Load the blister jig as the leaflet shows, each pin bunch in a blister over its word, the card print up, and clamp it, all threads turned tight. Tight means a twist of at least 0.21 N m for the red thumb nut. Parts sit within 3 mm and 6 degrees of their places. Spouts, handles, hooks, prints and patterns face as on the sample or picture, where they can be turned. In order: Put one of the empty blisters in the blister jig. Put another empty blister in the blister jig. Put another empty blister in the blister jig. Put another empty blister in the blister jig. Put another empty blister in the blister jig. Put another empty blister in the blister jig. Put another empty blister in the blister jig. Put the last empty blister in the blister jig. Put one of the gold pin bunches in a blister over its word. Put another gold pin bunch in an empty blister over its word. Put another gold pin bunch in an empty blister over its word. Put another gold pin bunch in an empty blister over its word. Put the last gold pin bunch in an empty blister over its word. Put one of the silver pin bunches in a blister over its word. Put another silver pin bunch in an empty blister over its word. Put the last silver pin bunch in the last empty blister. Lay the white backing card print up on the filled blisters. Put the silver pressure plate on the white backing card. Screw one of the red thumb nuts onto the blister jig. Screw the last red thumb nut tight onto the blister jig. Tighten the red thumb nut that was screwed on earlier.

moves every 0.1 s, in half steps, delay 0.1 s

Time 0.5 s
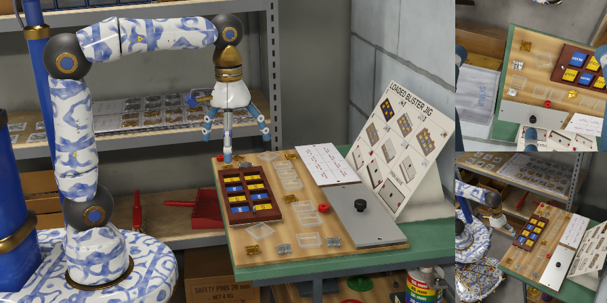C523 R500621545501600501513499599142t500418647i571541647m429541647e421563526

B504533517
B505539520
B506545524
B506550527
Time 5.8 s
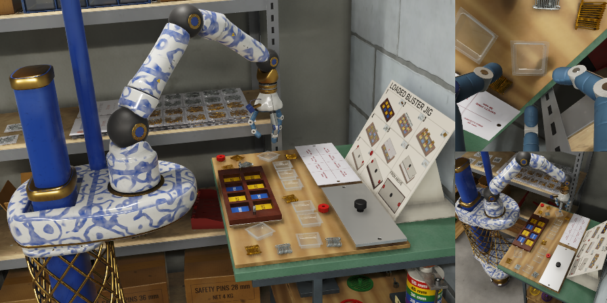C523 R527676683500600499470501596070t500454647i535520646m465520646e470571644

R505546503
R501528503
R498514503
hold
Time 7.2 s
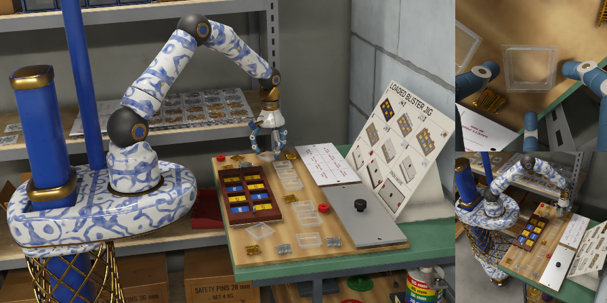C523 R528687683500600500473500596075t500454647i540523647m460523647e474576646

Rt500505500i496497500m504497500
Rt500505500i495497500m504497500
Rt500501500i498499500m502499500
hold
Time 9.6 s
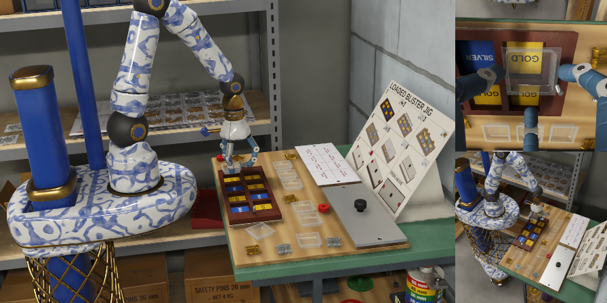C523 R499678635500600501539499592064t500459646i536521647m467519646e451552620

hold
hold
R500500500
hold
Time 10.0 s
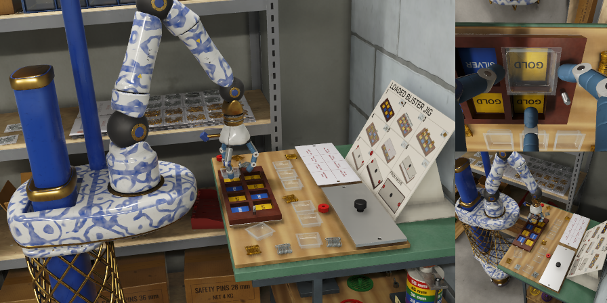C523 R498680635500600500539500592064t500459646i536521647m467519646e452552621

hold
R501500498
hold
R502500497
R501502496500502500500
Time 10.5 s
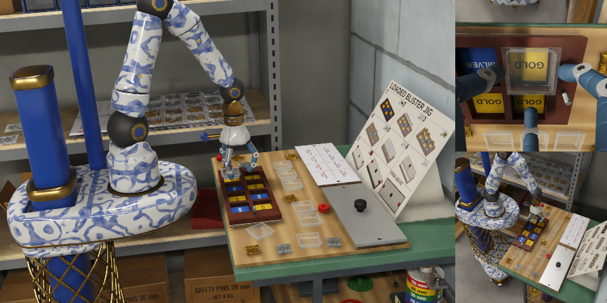C523 R499680634500600500539500592064t500459646i536521647m467519646e452552621

R501506496
R501510498
hold
R500504500i499498500
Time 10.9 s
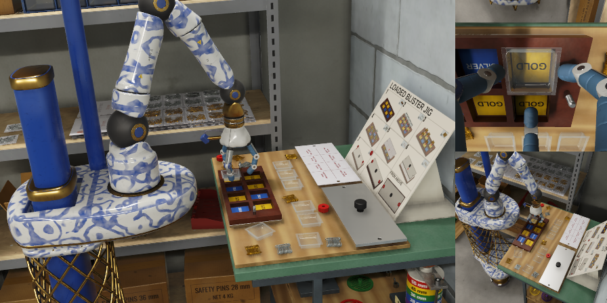C523 R499682634500600500539500592064t500459646i536521647m467519646e454553622

Rt500501500i500499500
R500502500t500499500i501500500
Rt500498500i501501500m499501500
Rt500497500i502501500m498501500
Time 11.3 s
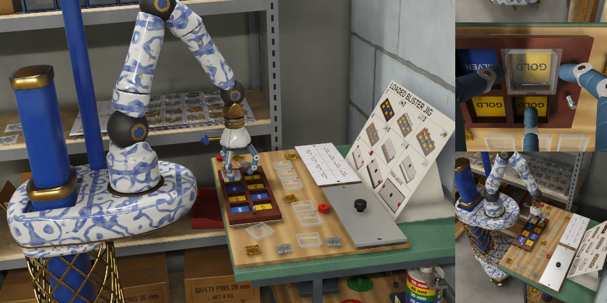C523 R499682634500600500539500592066t500458647i537521647m467519646e454553622

Rt500497500i503501500m497502500
Rt500496500i504502500m494503500
Rm494503500
hold
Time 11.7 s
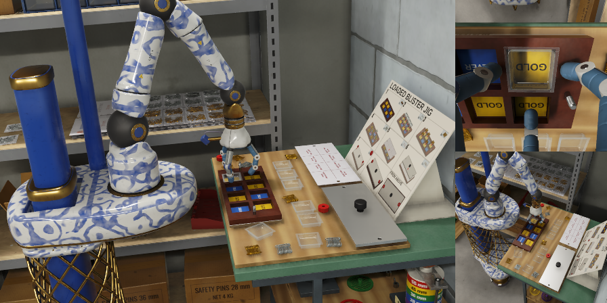C523 R499682634500600500539500592075t500454646i540523647m462522646e454553622

Rt500499500m498502501
hold
hold
R500490500
R502478501
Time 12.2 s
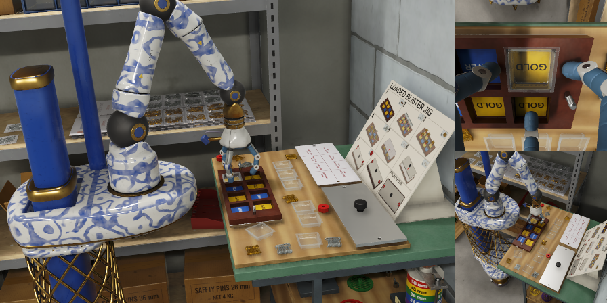C523 R499682634500600500539500592078t500454646i541523647m460524647e453553622

R510468510500504500500
R525464520500510500500
R547472537498520499500
R563486553498528499500
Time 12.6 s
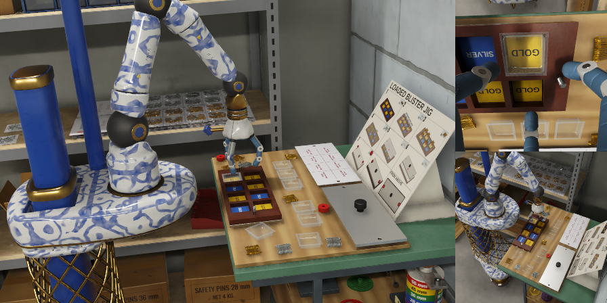C523 R504675638500600500546500589078t500453646i541523647m460524647e452552622

R576496563500532500500
R579500568500534500500
R582500568501534498500
R581502569501534498500
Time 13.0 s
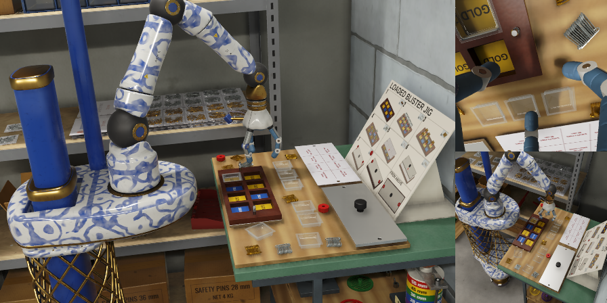C523 R521674652500600499567501575078t500453646i541523647m460524647e461560633

R572508561501530498500
R558514549501524498500e536544544
R539524531501516498500e526536532
R522532515501508498500e521526519
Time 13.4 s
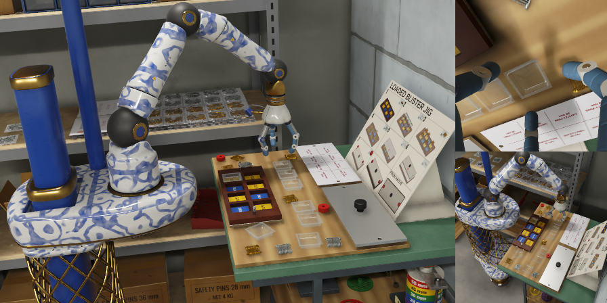C523 R533677663499600499579501561078t500453646i541524647m460524647e469569643

R508530506e513516509
R502522501501502498500e507508504
Re502504501
R499502497
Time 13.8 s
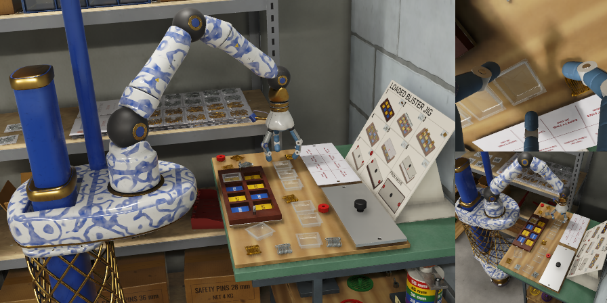C523 R534682664500600499580500560078t500453646i541524647m460524647e471572644

hold
hold
R500504500
R502510501
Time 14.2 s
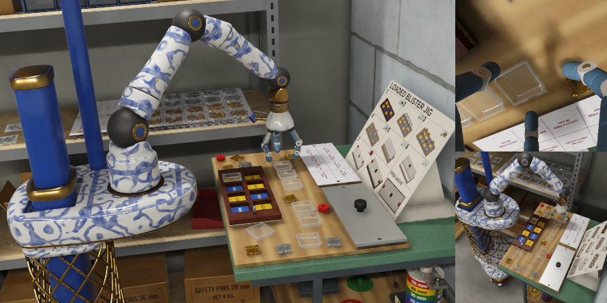C523 R534682664500600500580500560078t500453646i541524647m460524647e471572644

R502516501
R502520501
R502520501
R502516501t500503500i498499500m502498500
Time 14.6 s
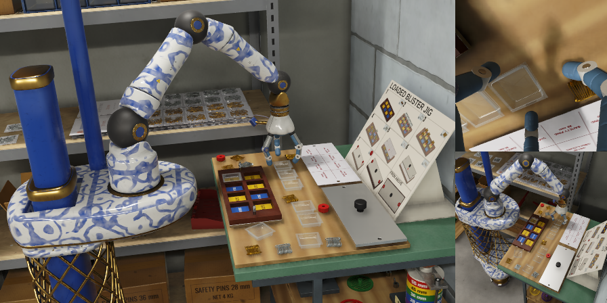C523 R535686664500600499580500560078t500453646i541524647m460524647e473574645

R500512500t500505500i496497500m504497500
Rt500505500m504497500
R500502500t500505500i496497500m504497500
Rt500504500i495498500m504497500
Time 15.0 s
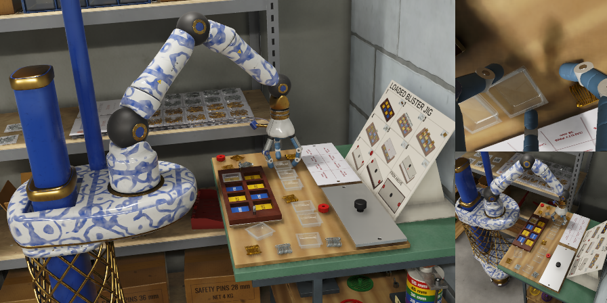C523 R535688664500600499580500560068t500459647i537521647m463521647e474575645

Rt500501500i498499500m502499500
hold
Rm501499499
hold
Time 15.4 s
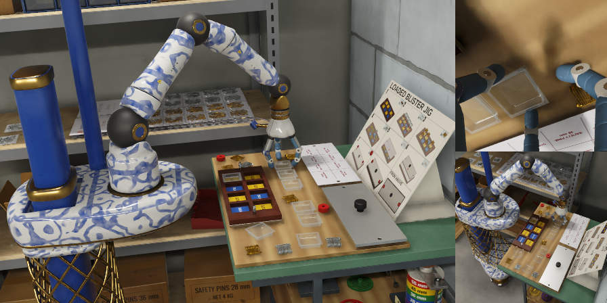C523 R535688664500600500580500560066t500459647i535520647m464521647e474575645

R499490497
R499480497
R500462500
R497448501
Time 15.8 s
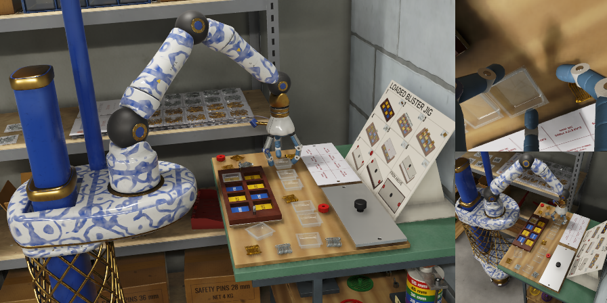C523 R535684664500600500580500560066t500459647i535520647m464521646e472573644

R490446490
R479454478
R461468461
R444482447
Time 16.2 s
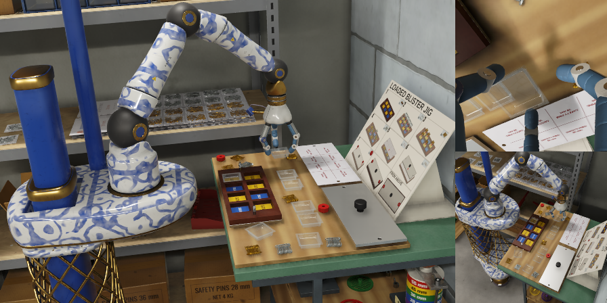C523 R530674659500600500580500560066t500459647i535520647m464521646e466565639

R433492438
R428498435
R433504438e462468467
R442508444
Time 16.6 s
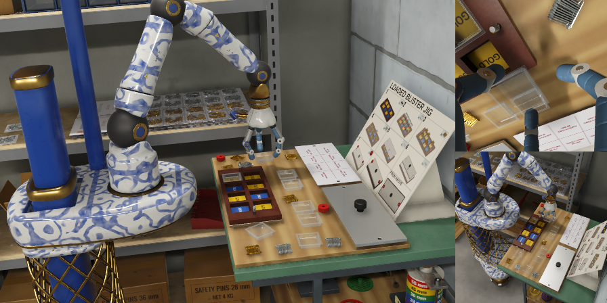C523 R516674646501600500580499560066t500459647i535520647m464521646e457557630

R459518460
R475524476
R488522489
R495516497
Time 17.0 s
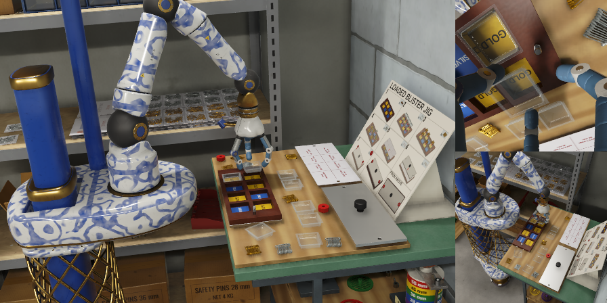C523 R509678640500600500580500560066t500459647i535520647m464521646e456555628

R500510500
hold
hold
hold
hold
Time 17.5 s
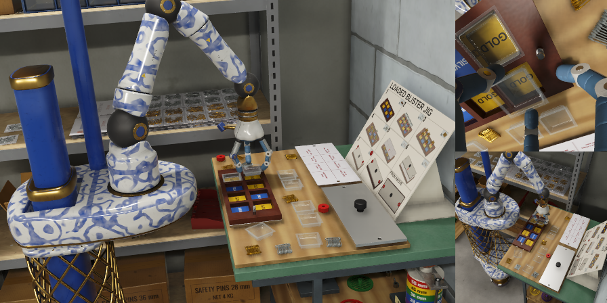C523 R509679640500600499580500560066t500459647i535520647m464521646e456556629

R502502501
R502506501
R503508502502502501500
R503510502
R502510501500502500500
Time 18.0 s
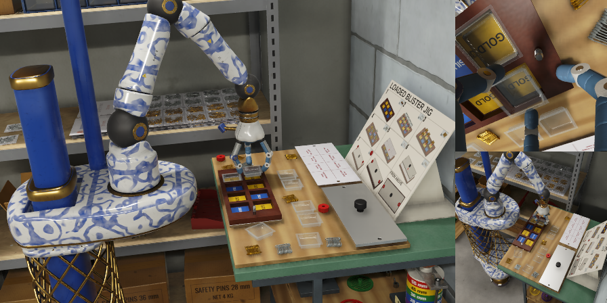C523 R510681640500600500581500559066t500459647i535520647m464521646e458557630

R500508500
R500504500
Rm500499500
Rt500499500m499500500
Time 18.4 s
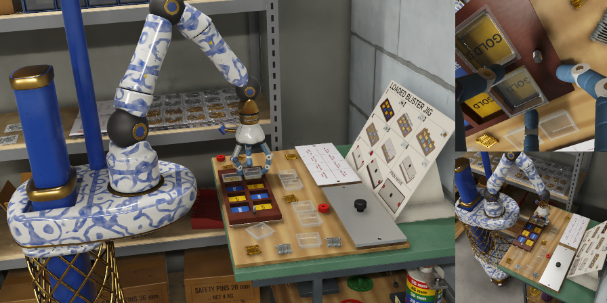C523 R510682640500600500581500559066t500459647i535520647m464521646e459557630

Rt500498500i501501500m499501500
Rt500497500i502501500m498501500
Rt500497500i503502500m497502500
Rt500496500i506503500m496502500
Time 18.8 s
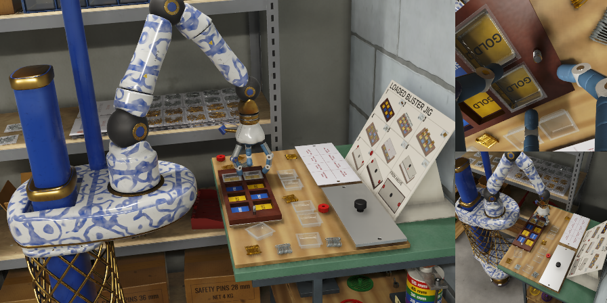C523 R510682640500600500581500559071t500456647i536521647m462522646e459557630

Ri505503500
Ri503502500
hold
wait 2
R500490500
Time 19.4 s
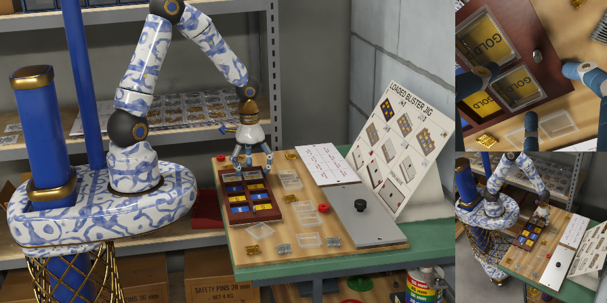C523 R510682640500600500581500559078t500453647i540523647m460524646e459557630

R503478499
R518466502
R538464509
R568474514500498500500
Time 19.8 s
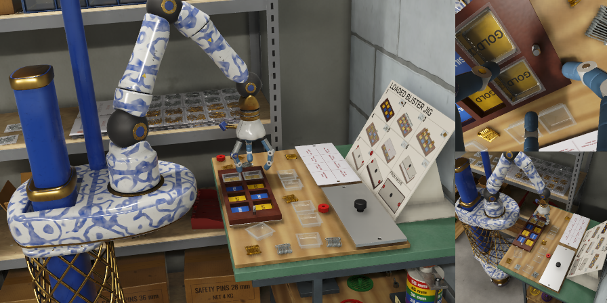C523 R512677641500600500581500559078t500453647i540523647m460524646e457556629

R589488519
R595502521
R584512518
R558526510e544540525
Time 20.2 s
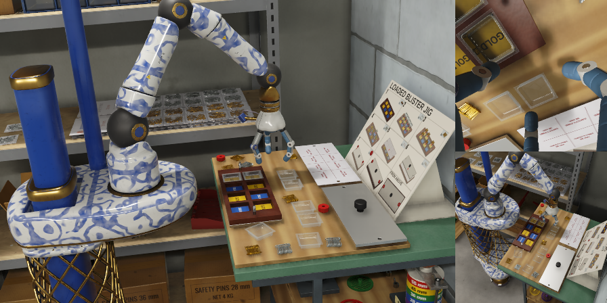C523 R530675645499600500580501559078t500453647i540523647m460524646e469564634

R533534505
R512532503
R504522501
R498512499
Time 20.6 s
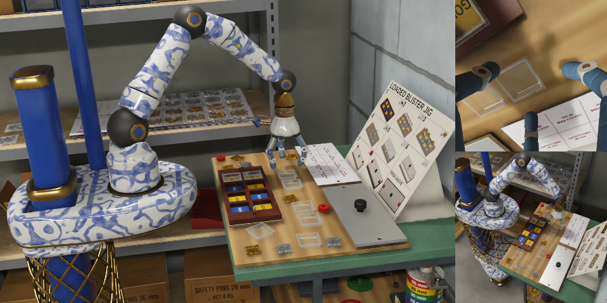C523 R537681646500600500580500559078t500453647i540523647m460524646e474569637

hold
hold
R500498500500498500500
hold
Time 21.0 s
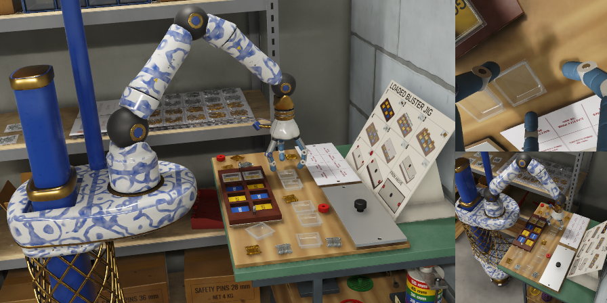C523 R536682646500600500580500560078t500453647i540523647m460524646e474569637

hold
R500504500
R502510501
R503516499
